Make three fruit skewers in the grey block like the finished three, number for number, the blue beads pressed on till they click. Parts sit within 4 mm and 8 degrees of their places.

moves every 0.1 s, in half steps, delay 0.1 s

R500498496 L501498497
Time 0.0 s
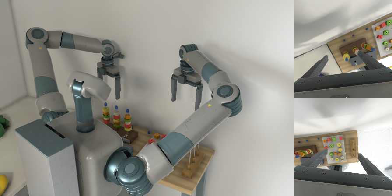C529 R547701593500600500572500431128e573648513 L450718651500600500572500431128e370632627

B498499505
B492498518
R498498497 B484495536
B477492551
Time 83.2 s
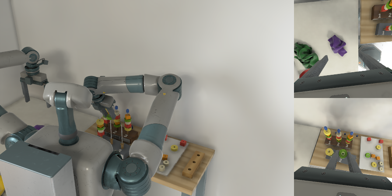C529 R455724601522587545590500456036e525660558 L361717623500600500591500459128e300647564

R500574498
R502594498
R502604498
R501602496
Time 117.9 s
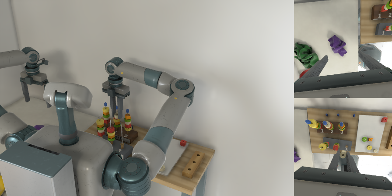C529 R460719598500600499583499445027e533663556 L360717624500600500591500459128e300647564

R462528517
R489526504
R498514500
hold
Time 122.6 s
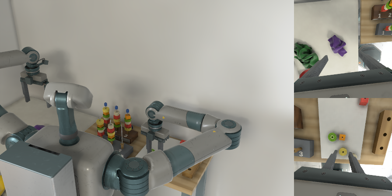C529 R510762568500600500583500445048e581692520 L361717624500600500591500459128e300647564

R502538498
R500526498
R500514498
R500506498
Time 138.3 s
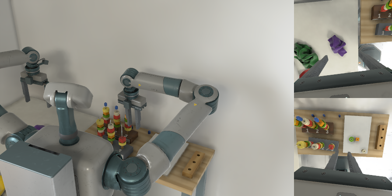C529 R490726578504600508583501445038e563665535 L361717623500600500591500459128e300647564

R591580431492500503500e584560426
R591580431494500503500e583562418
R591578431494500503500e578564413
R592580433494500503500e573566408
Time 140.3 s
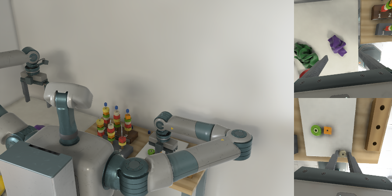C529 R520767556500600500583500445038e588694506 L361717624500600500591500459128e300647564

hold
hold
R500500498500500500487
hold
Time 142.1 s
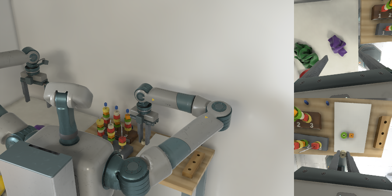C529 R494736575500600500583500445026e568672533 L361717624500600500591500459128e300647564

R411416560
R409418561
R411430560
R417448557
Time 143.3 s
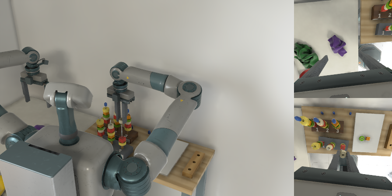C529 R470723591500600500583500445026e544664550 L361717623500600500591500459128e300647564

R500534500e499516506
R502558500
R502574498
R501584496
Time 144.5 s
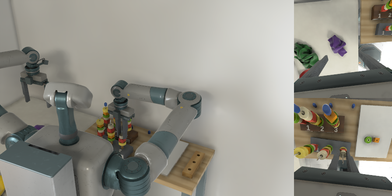C529 R470746592500600500583500445034e546677553 L361717624500600500591500459128e300647564

hold
hold
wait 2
R499460496502508498500
R502418498501516496500
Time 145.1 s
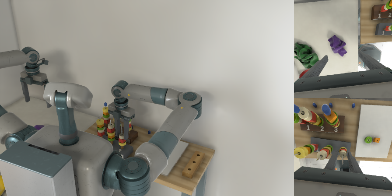C529 R470745592500600500583500444039e546677552 L361717624500600500591500459128e300647564

R504380497503526495500e483414487
R513370496505532493500
R541386493505538493500
R575414489505540493500
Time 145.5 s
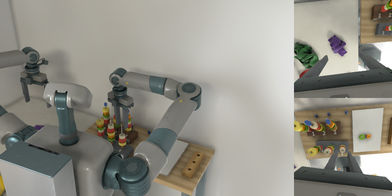C529 R474723591504600503569499428039e544662549 L360717623500600500591500459128e300647564

R603472486505542493500
R615522486505540493509
R615566486505540491500
R607586485505540491500
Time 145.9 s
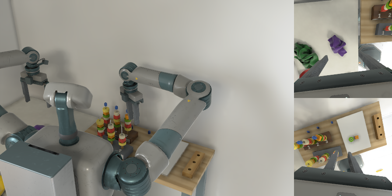C529 R491725590508600504553499415048e556661540 L361717623500600500591500459128e300647564

R593600488505540491500e554546470
R577610488506540491500
R557618492505540491500
R539618493505536493500
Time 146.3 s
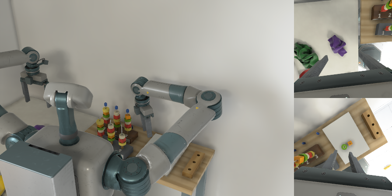C529 R505743588515599504530499405048e564670536 L361717623500600500591500459128e300647564

R522600496503524495500
R509574496504512497500
R503540495
hold
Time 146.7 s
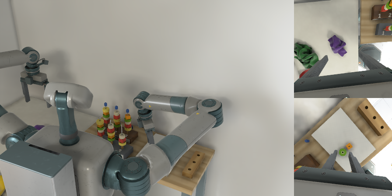C529 R507758588517598504520500402048e565678538 L361717624500600500591500459128e300647564

R501502496500500500500
hold
hold
R500518498
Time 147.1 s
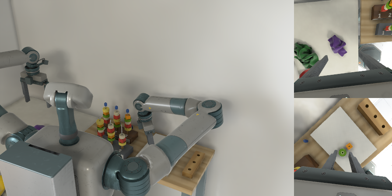C529 R507759588517598503520500402048e565678538 L361717624500600500591500459128e300647564

R500536498
R500546498
R502538498
R502526498
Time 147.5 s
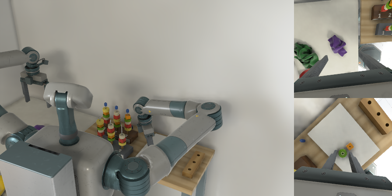C529 R507765588517598503520500402048e565683538 L361717624500600500591500459128e300647564

R502514498
hold
R500502498
Re496494503
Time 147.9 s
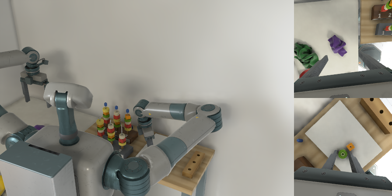C529 R507767588517598503520500402048e565684539 L361717623500600500591500459128e300647564

R500500498500500500485
hold
hold
hold
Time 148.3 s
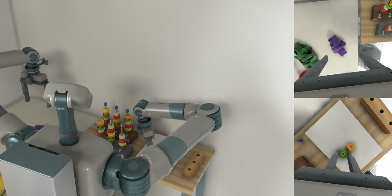C529 R507767588517598503520500402036e565683539 L361717624500600500591500459128e300647564

hold
R502498498
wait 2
R500464498
R498428498500498500500
R490392500500494500500
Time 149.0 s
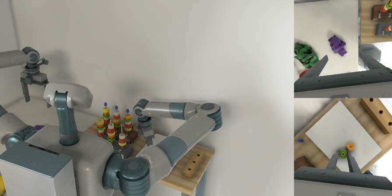C529 R507763588517598504520500402035e565680538 L361717624500600500591500459128e300647564

R477382498500492500500
R460382501500492500500
R444388504500492500500
R428398505500492500500e444436528
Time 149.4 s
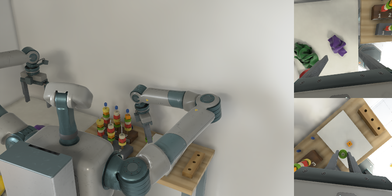C529 R501743588517598504524500403035e561669539 L361717623500600500591500459128e300647564

R414408505500492500500e431438535
R402420507500492500500e422444540
R395428506500492500500
R398434508500492500500
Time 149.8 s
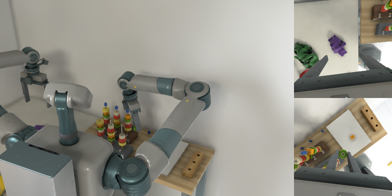C529 R485728590517598505529500404035e548658545 L361717624500600500591500459128e300647564

R404444507
R428468505500496502500
R451494500
R478506500
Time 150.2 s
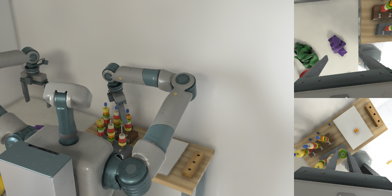C529 R471722591517598505532500405035e537654550 L360717624500600500591500459128e300647564

hold
hold
hold
R502512498
R502526498
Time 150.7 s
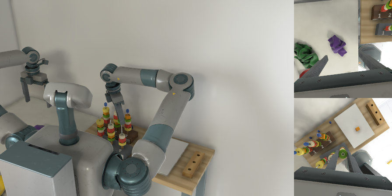C529 R470723592516599506532500405035e536655551 L361717623500600500591500459128e300647564

R502548498
R502560498
R500566498
R500566498
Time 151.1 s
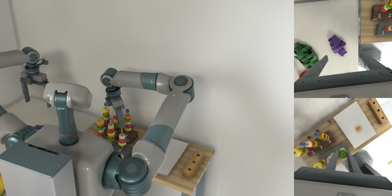C529 R470731592516599506532500405035e537661553 L361717624500600500591500459128e300647564

R499552496
R501538496
R502522498e497508505
R502512498
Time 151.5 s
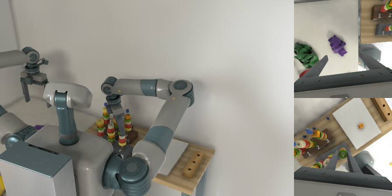C529 R470740592516598505532500405035e537665554 L361717624500600500591500459128e300647564

R500506498
R501502496500498500513
R502500498
hold
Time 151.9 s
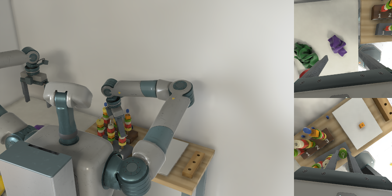C529 R470741592516598506533500405048e537665554 L361717624500600500591500459128e300647564

hold
hold
hold
R505460495
R513424494
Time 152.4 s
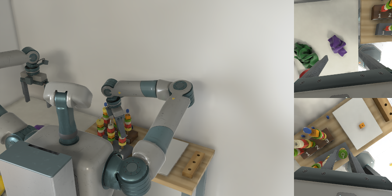C529 R471739592516598505533500406048e537664554 L361717624500600500591500459128e300647564

R545414490502488500500
R576438482502474500500
R604488480500460500500
R612530478500456500487
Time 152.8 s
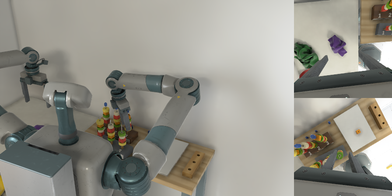C529 R481729590516598508544501410048e547660547 L360717623500600500591500459128e300647564

R614560478498454500500
R610570479500454498500e598560436
R610572477500452498500e595560428
R608574477500454498500e592562423
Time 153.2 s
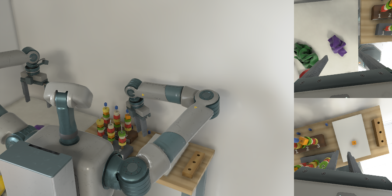C529 R500741586513598512567500426035e565670535 L361717624500600500591500459128e300647564

R602576478500454500500e582560423
R590578480500458500500e569558429
R562570485500470500500e543550454
R533558492
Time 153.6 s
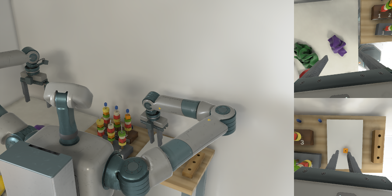C529 R516754583509599515584500445035e578680523 L361717623500600500591500459128e300647564

R509536496
hold
hold
hold
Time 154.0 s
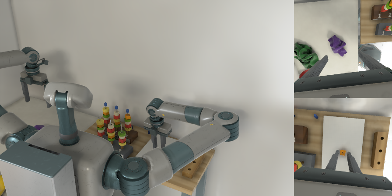C529 R517759583509599515585500447035e578683522 L361717624500600500591500459128e300647564

R502498498
R502502498
R502518498
R502536498500502500500
R502542498
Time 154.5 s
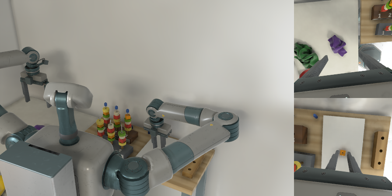C529 R517761583509598515585500447035e579684522 L361717623500600500591500459128e300647564

R500538498
R500526498
R500516498
hold
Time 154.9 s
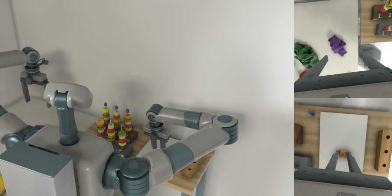C529 R517767583509599514584500446035e578688523 L361717624500600500591500459128e300647564

R502502498
hold
R502500498502500500486
hold
hold
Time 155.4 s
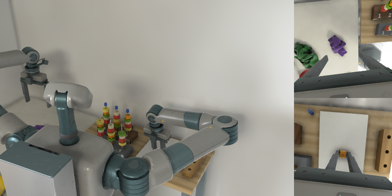C529 R517767583509598515584500446024e579688523 L361717624500600500591500459128e300647564

hold
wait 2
R492460499
R478424502
R450396507
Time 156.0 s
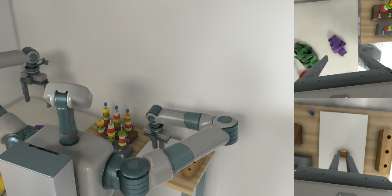C529 R516764583509598515584500446023e578685524 L361717624500600500591500459128e300647564

R426394509e450430549
R409398514498502500500
R402400517
R399402516
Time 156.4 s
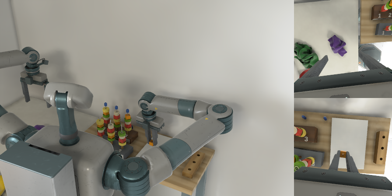C529 R504747586510598515584500446023e568673533 L361717623500600500591500459128e300647564

R399402516
R401402513
R401404515
R399412516502502500500e410436544
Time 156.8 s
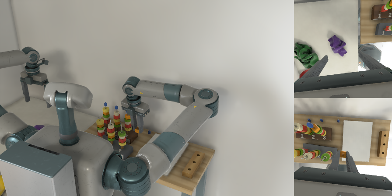C529 R487730589510599514584500445023e554662542 L361717624500600500591500459128e300647564

R405428515e412446540
R429468511e437472532
R458508503e465502522
R486522500
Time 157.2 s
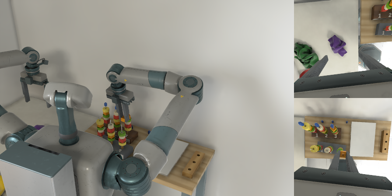C529 R471720592510598515583500444023e542656548 L360717624500600500591500459128e300647564

R498516498
hold
hold
hold
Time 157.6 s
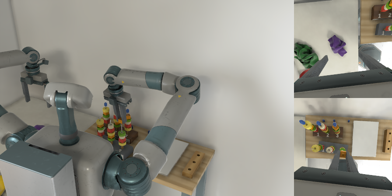C529 R470723592510598515583500444023e542657548 L361717624500600500591500459128e300647564

R502498498
hold
R504506497
R502522498
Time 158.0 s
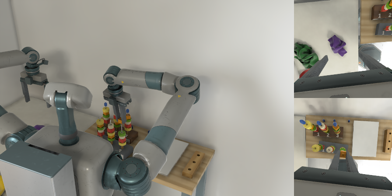C529 R470723592510598515583500445023e542657548 L361717624500600500591500459128e300647564

R499544496
R499564496
R500566498
R502556498
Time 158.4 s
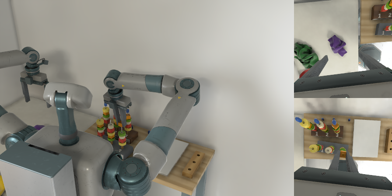C529 R470731592510598515583500444023e543662550 L361717624500600500591500459128e300647564

R502536498
R499520496
R499510496
R499506496
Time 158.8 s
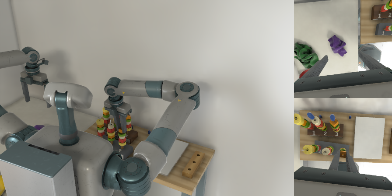C529 R470737592510598515583500445023e543666551 L361717624500600500591500459128e300647564

R502502498500500500512
hold
hold
hold
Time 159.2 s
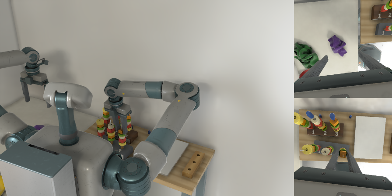C529 R470738592510598515583500445035e543666551 L361717624500600500591500459128e300647564

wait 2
R504464501
R510432508500498500500
R528428534500496502500
R549454556500494500500e516490487
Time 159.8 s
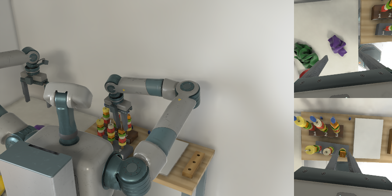C529 R472730594510598515584500445035e543662550 L361717624500600500591500459128e300647564

R566500576500494500500e521518494
R572536585500492500500e520538500
R572560585500492500500
R572566585502492500491
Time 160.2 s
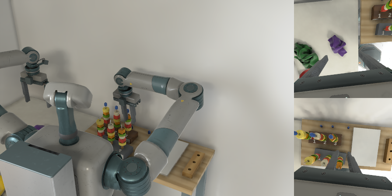C529 R483733608508599514586500449035e547667549 L361717624500600500591500459128e300647564

R572566583502494500500
R570566583502494500500
R570566583502494500500
R569568581502492500500
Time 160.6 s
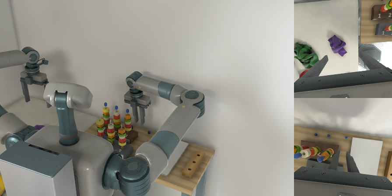C529 R496746624508599514588500453026e548676551 L361717624500600500591500459128e300647564

R564572576
R554572564502494500500
R536566542
R518554521
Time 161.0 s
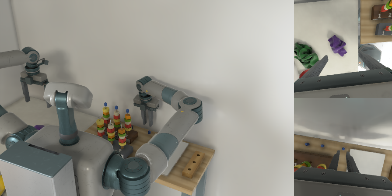C529 R505759635507599514590500456026e547685553 L361717624500600500591500459128e300647564

R505532505
hold
hold
R500498498502500500500
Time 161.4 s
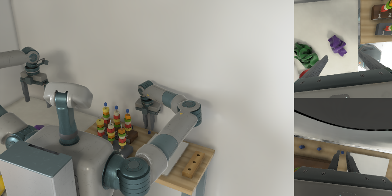C529 R505762635507599515590500456026e547688554 L361717623500600500591500459128e300647564

hold
R502502498
R501518496
R501536496
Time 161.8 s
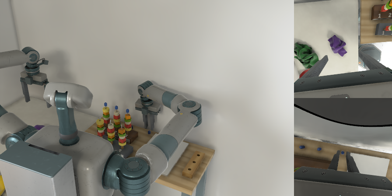C529 R505762635507598516590500456026e547688553 L361717624500600500591500459128e300647564

R499542496
R500538498
R500524498
R502514498
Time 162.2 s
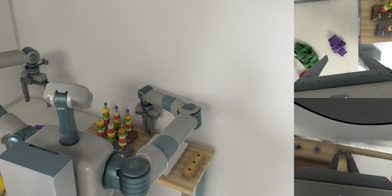C529 R505769635508598516590500456026e547692554 L361717624500600500591500459128e300647564

R502506498
hold
hold
R500498498500500500474
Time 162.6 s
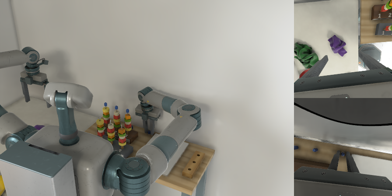C529 R505770635508598516590500456026e547693554 L361717624500600500591500459128e300647564

hold
hold
hold
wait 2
R501460496
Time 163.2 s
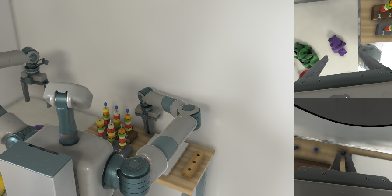C529 R505770635508598516590500456015e547693554 L361717624500600500591500459128e300647564

R499420492
R491384485
R484372476
R473372464
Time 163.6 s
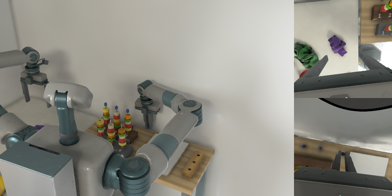C529 R503752633508598516590500456015e548684553 L361717623500600500591500459128e300647564

R465378451e498422488
R452390435
R444402423
R434422412
